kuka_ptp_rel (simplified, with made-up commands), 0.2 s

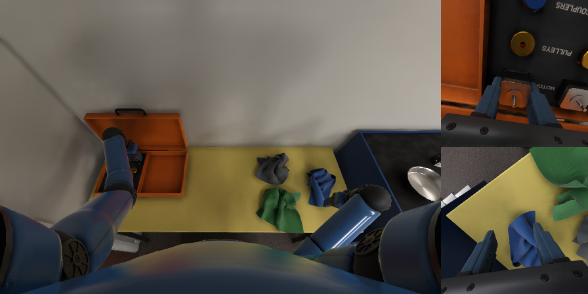R joints 52 -8 120 4 -104 -28, 294 -461 138, 14 -6 -99, 39 92 0, 58. L joints 26 29 56 3 -80 -27, 569 445 51, 10 0 -100, 0 100 0, 41. Torso joints 775. Base. Head 0 57. Camera 100 0 887, 54 0 -84, 0 -100 0

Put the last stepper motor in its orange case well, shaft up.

L: PTP_REL {A1 -0.01, A2 0.15, A3 -0.45, A4 0.00, A5 0.29, A6 0.00}
L: GRIP(31.5)
